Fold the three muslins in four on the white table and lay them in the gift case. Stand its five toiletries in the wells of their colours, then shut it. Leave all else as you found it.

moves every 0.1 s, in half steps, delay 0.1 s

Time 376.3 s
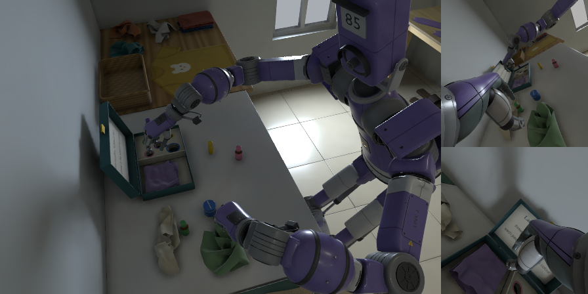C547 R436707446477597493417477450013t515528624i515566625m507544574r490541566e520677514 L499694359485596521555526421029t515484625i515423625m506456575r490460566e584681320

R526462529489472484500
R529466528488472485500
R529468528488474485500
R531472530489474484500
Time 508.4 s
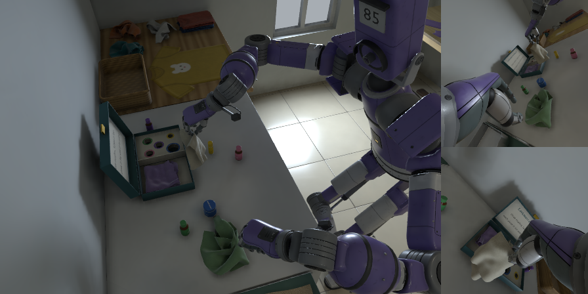C547 R470695449482596522404488473000t515539624i516554625m507545566r490542558e527659517 L513696347479597515579526445014t515473624i515433625m506456574r490460566e607687324

R504538500501500498500i501495499
R498538499
R494536498
R486528496
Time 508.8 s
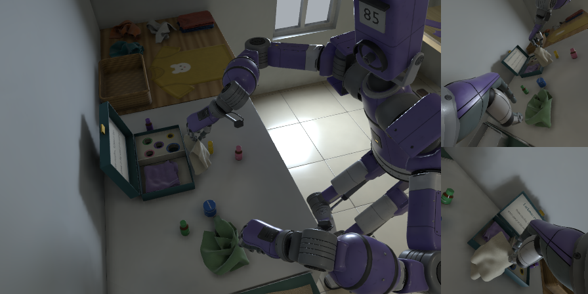C547 R472703450483596523404489474000t515539624i517554625m507545566r490542558e528663518 L513696347479597515579526445014t515473624i515433625m506456574r490460566e607687324

R477518495498500503500
R468512491
R462510489500500504500
R458510487498500506500e491502480
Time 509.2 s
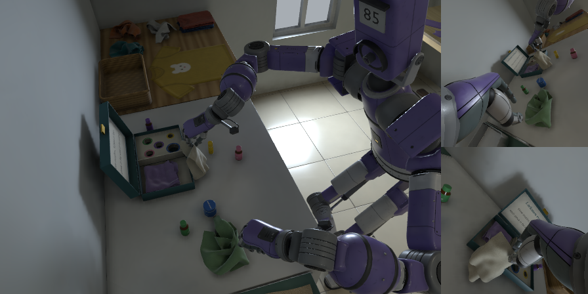C547 R467708449482596522404488474000t515538624i517554625m507545566r490542558e527666515 L513696347479597515579526445014t515473624i515433625m506456574r490460566e607687324

R457512489498500506500t501507498i501494498e493504481
R460512491498500506500e492504478
R463514491498500506500t501509497i501493497
R466514490498500506500t501510497i501492497m500500499r500501499
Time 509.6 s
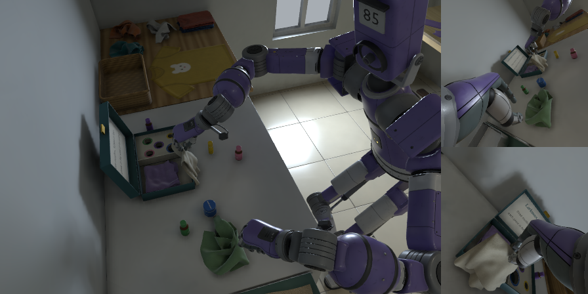C547 R458710446478595521405484474000t515538624i517554625m507545566r490542558e525667511 L512696347479597515579526445014t515473624i515433625m506456574r490460566e607687324

R465514492498500506500t501507498i500495498
R465514492498500506500
R465516492498500506500m500500501r500500501
R465516492497500508500
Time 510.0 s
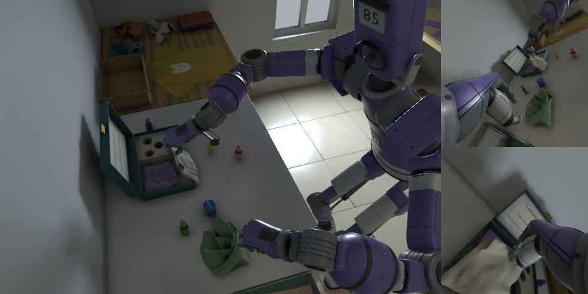C547 R450714444475595520405480474000t514538624i516554625m507545565r490543557e524669506 L513696347479597515579526445014t515473624i515433625m506456574r490460566e607687324

R468516494
R481510497500498504500
hold
R500500500499500502500r500499500
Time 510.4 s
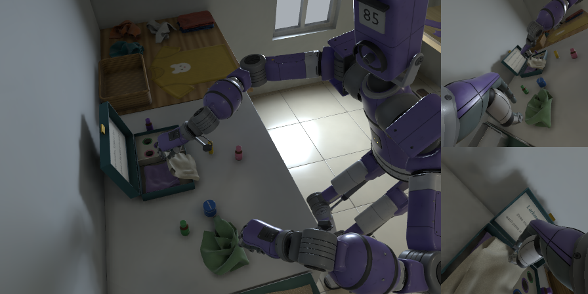C547 R443717443471594519406476474000t514538624i516554625m507545566r490543558e524671502 L512696347479597515579526445014t515473624i515433625m506456574r490460566e607687324

hold
hold
hold
hold
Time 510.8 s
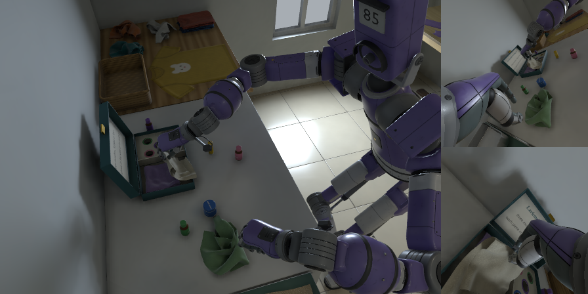C547 R443717443470594519407476474000t514538624i516554625m507545566r490542558e524671502 L513696347479597515579526445014t515473624i515433625m506456574r490460566e607687324

hold
hold
hold
hold
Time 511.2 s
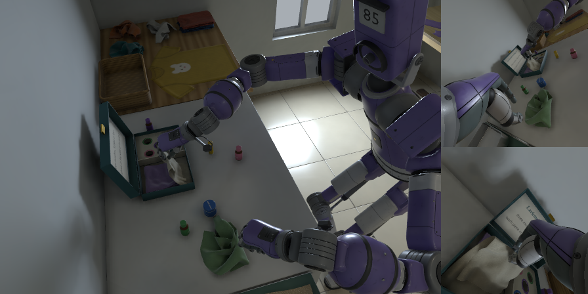C547 R443717443470594519407476474000t514538624i516554625m507545566r490542558e524671502 L513696347479597515579526445014t515473624i515433625m506456574r490460566e607687324

hold
hold
hold
hold
hold
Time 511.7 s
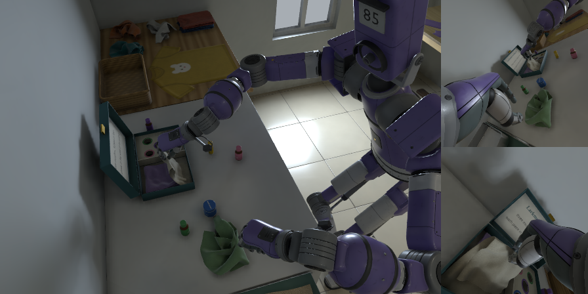C547 R443717443470594519407476474000t514538624i516554625m507545566r490542558e524671502 L513696347479597515579526445014t515473624i515433625m506456574r490460566e607687324

hold
R503486499500506500500
R505474496500512500500
R508474495500514500500
R511482498500514500500
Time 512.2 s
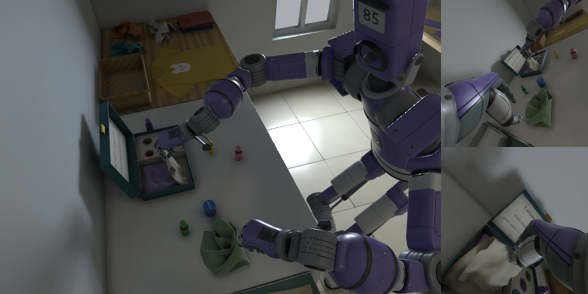C547 R444714442471594520405476478000t514538624i516554625m507545566r490542558e523670501 L512696347479597515579526445014t515473624i515433625m506456574r490460566e607687324

R514488500501516498500
R516496501500518496500e498490489
R521502501500518496500
R522504502500516496500
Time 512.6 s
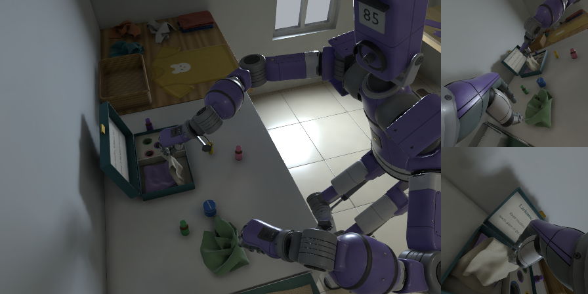C547 R447711442475594523403477490000t514538624i516554625m507545566r490542558e523668499 L513696347479597515579526445014t515473624i515433625m506456574r490460566e607687324

R513502501500510496500
R504500500501504498500
R500500500
hold
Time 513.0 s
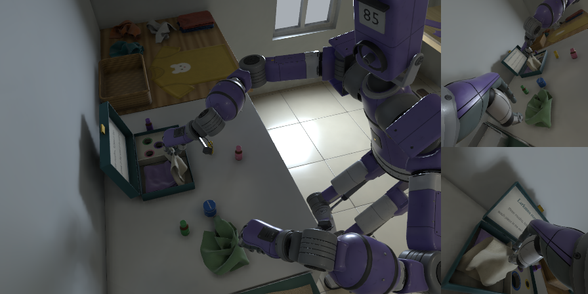C547 R450712443479595525402479498000t514538624i516554625m507545566r490542558e522668497 L513696347479597515579526445014t515473624i515433625m506456574r490460566e607687324

hold
hold
hold
hold
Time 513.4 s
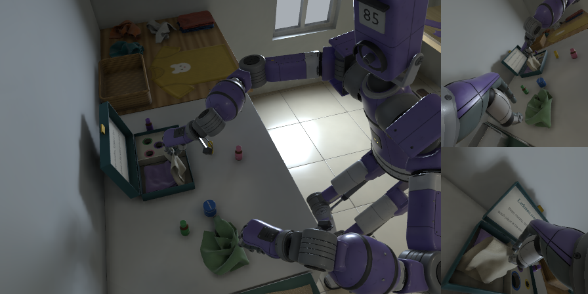C547 R450712443479594525402479498000t514538624i516554625m507545566r490542558e522668497 L513696347479597515579526445014t515473624i515433625m506456574r490460566e607687324

hold
hold
hold
hold
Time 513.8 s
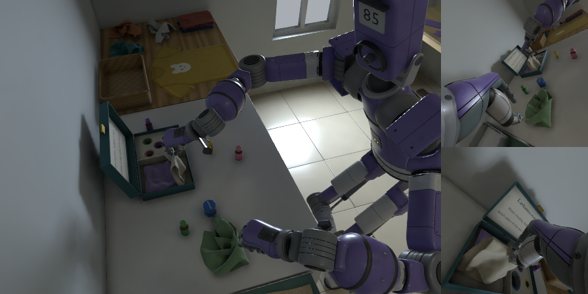C547 R450712443479594525402479498000t514538624i516554625m507545566r490542558e522668497 L513696347479597515579526445014t515473624i515433625m506456574r490460566e607687324

hold
hold
hold
hold
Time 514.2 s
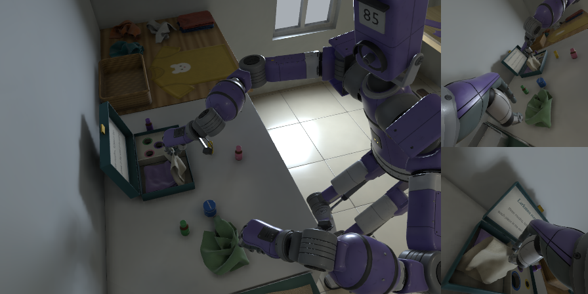C547 R450712443479594525402479498000t514538624i516554625m507545566r490542558e522668497 L513696347479597515579526445014t515473624i515433625m506456574r490460566e607687324

R494510498500498500500
R489520498500494500500
R486522496500494500500
R483520496499496502500
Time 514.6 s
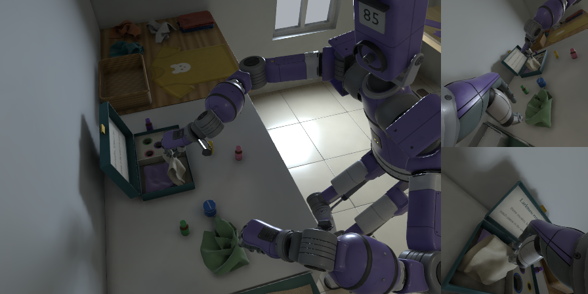C547 R449714442479594525402479495000t514538624i516554625m507545566r490542558e522669497 L513696347479597515579526445014t515473624i515433625m506456574r490460566e607687324

R483516496501496503500
R481516497501494503500
R479514496498494503500
R480516494498496503500
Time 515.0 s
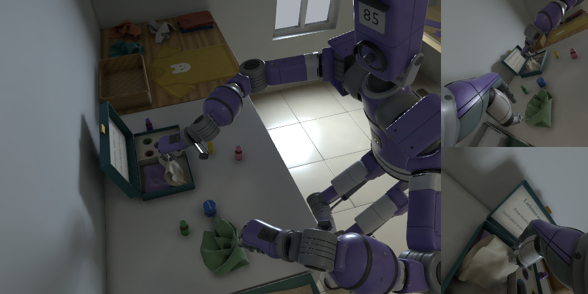C547 R444718441476594524403478491000t514538624i516554625m507545566r490542558e522671495 L513696347479597515579526445014t515473624i515433625m506456574r490460566e607687324

R482516495500496504500
R482516495500496504500
R481516497500496504500
R482518495500494504500
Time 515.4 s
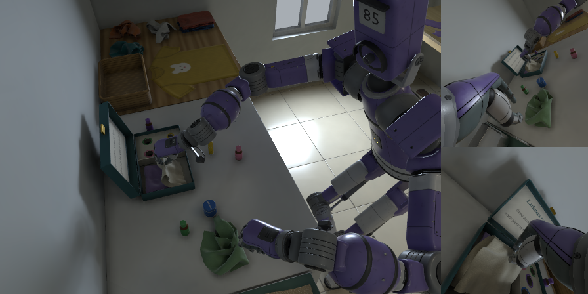C547 R440722440473594523404475489000t514538624i516554625m507545566r490542558e523673493 L513696347479597515579526445014t515473624i515433625m506456574r490460566e607687324

R483520496500494504500
R485520497500496504500
R485518497498496506500
R483518496498496506500
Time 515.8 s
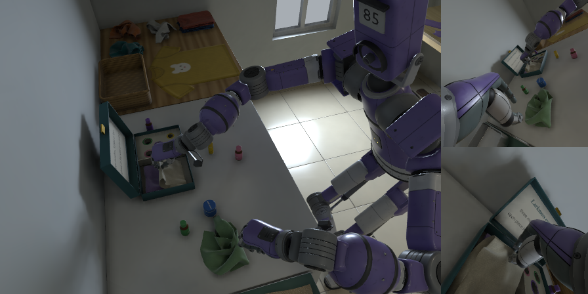C547 R436726440469593522405472485000t514538624i516554625m507545566r490542558e523675490 L513696347479597515579526445014t515473624i515433625m506456574r490460566e607687324

R484520495500496504500
R485522497500496504500
R485520497500496504500
R485518497500496504500
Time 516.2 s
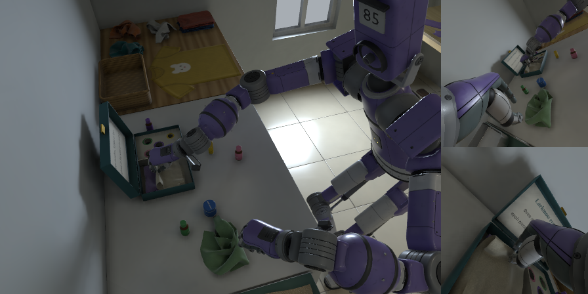C547 R432730439466592520407469483000t514539624i516554625m507545566r490542558e524678487 L513696347479597515579526445014t515473624i515433625m506456574r490460566e607687324

R491512499
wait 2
Rt501506498m500499500
Rt501502499i500499499m500500502r500500502
Rt501494500i499507500m500498504r500499505
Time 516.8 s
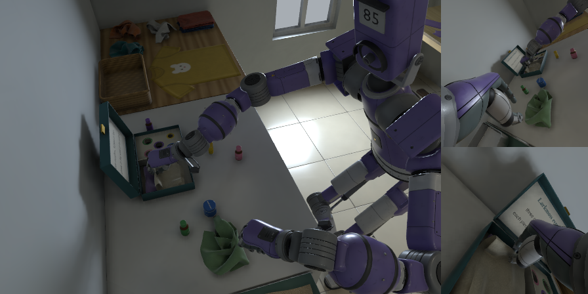C547 R431732438464591519407467481000t514538624i516554625m507544566r490542558e524679486 L513696347479597515579526445014t515473624i515433625m506456574r490460566e607687324

Rt501489500i499512500m500500503r500499506
Rt500489501i499512501m500500502r500499505
Rt500493500m500500502
hold
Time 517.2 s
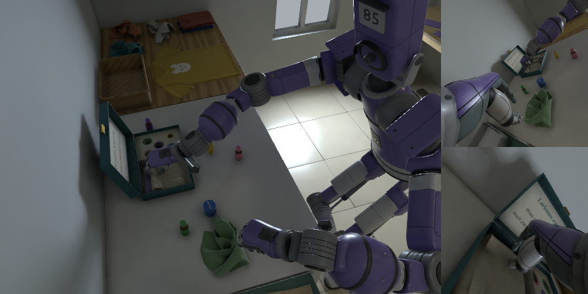C547 R431732438464591519407467481012t515528625i515566625m507544570r490540565e524679486 L513696347479597515579526445014t515473624i515433625m506456574r490460566e607687324

Rm500500502
Rm500500502
Rm499500502
Rm499500502
hold
Rm500500501
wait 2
R503478499e495482508
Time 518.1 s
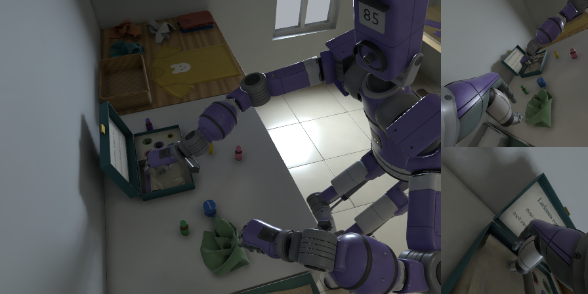C547 R431732438464591519407467481014t515527624i515567626m506543574r490540566e524679486 L513696347479597515579526445014t515473624i515433625m506456574r490460566e607687324

R504456500
R508446503498498496500
R511450502497496493500
R513450501498494492500
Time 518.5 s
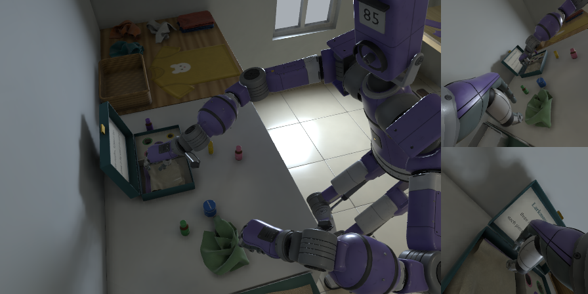C547 R432725438465592519407468481014t515526624i515567626m506543574r490540566e523675489 L513696347479597515579526445014t515473624i515433625m506456574r490460566e607687324

R519452500498494492500
R522452500497496493500
R524454499495496492500
R528454497497496491500e499470523
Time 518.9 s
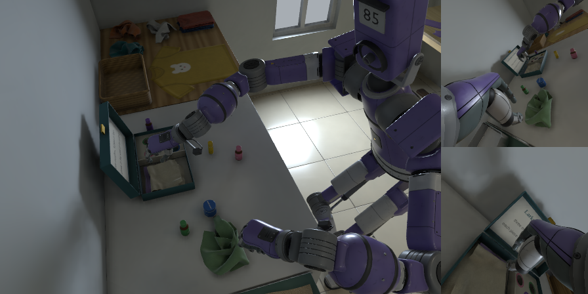C547 R436714439469594516406472478014t515526624i515567626m506543574r490540566e522670495 L513696347479597515579526445014t515473624i515433625m506456574r490460566e607687324

R530456498498496492500
R533456497498494492500
R534462498498496492500
R523476498498498496500
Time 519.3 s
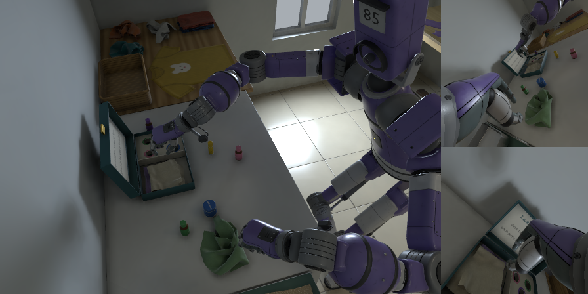C547 R443704438474596513406478475014t515526624i515567626m506543574r490540566e522665500 L513696347479597515579526445014t515473624i515433625m506456574r490460566e607687324

hold
hold
hold
R524496492499488497500
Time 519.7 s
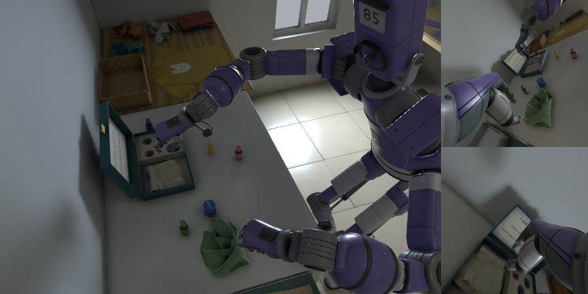C547 R446701438475596511406479474014t515526624i515567626m506543574r490540566e523663502 L512696347479597515579526445014t515473624i515433625m506456574r490460566e607687324

R548492485499474494500
R556490484499468494500
R554492480499470494500
R553494477497470493500e507492526
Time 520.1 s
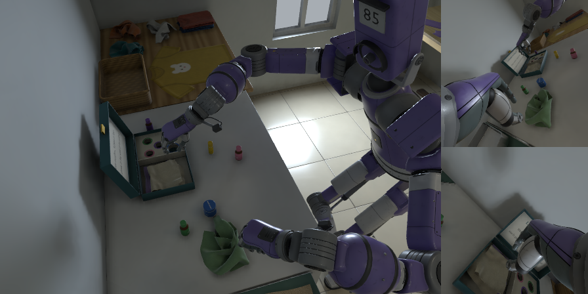C547 R454700435476597507410481460014t515526624i515567626m506543574r490540566e524663508 L513696347479597515579526445014t515473624i515433625m506456574r490460566e607687324

R551496476497470493500
R551496476497468493500
R548496474497468493500
R543500473499470494500
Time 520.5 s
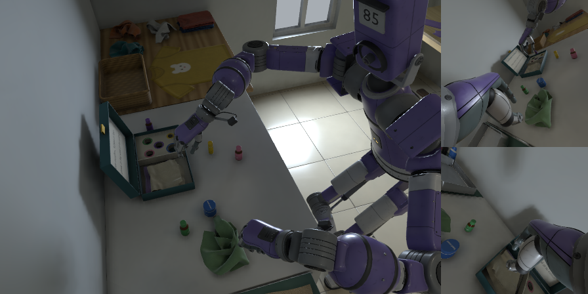C547 R466699429480598500421484440014t515526624i515567626m506543574r490540566e525662513 L513696347479597515579526445014t515473624i515433625m506456574r490460566e606687324

R543500471499470494500
R542500468497470493500
R541502467496470495500
R539506466496470495500
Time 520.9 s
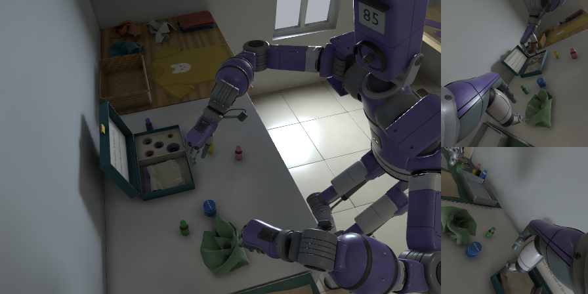C547 R476699423484599495437486424014t515526624i515567626m506543574r490540566e526663513 L513696347479597515579526445014t515473624i515433625m506456574r490460566e607687324

R539510466496470495500
R537514465496470495500e496504488
R537518462496470495500
R533520460495470497500
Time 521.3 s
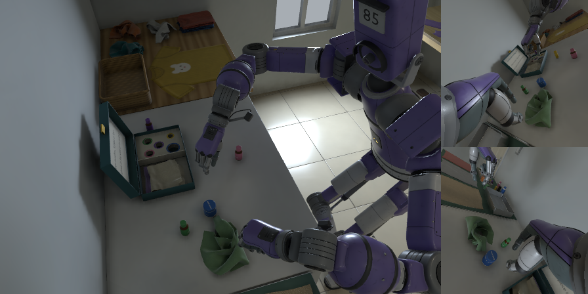C547 R485701415489599489455485412014t515526624i515567626m506543574r490540566e525664511 L513696347479597515579526445014t515473624i515433625m506456574r490460566e607687324

R533522457495470497500
R530524457496472495500
R529524459496472495500
R518514476497482498500
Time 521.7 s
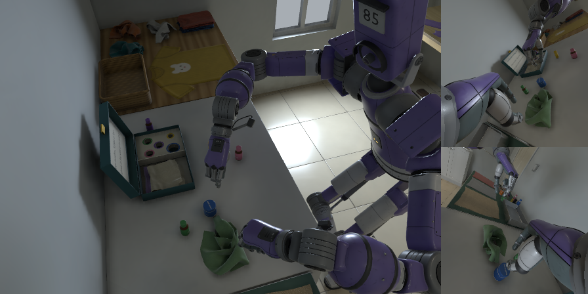C547 R492705405495599484476484404014t515526624i515567626m506543574r490540566e524668506 L513696347479597515579526445014t515473624i515433625m506456574r490460566e606687324

R505504492
hold
hold
R498496522499504494500 L474518521494506498500t500502500i500498500
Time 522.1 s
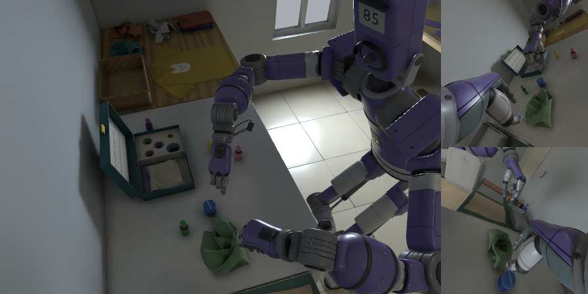C547 R495707402497598483484482403014t515526624i515567626m506543574r490540566e524670503 L513696347479597515579526445014t515473624i515433625m506456574r490460566e606687324

R495492544496506488500 L448538543488514500500
R491490551494506487500 L441542550486516500500
R492490549494504487500 L445542548485516497500
R493492543494504487500e512496534 L451540542485516497500
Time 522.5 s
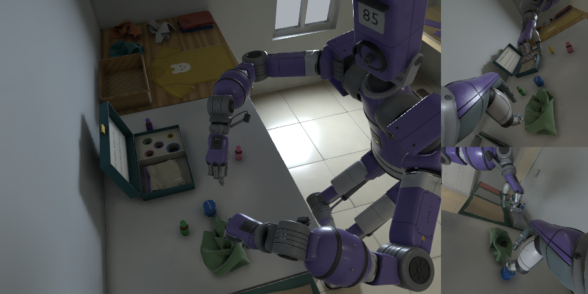C547 R493705411504598479478481404014t515526624i515567626m506543574r490540566e526671510 L502704356481598508574520436017t515475624i515431625m506456574r490460566e596690328

R493492541494506487500 L453542543486516500500
R492492535494506487500 L458542539486516500500
R491494532495506485500 L463542538488514500500
R490494530497504486500 L467540536490512501500
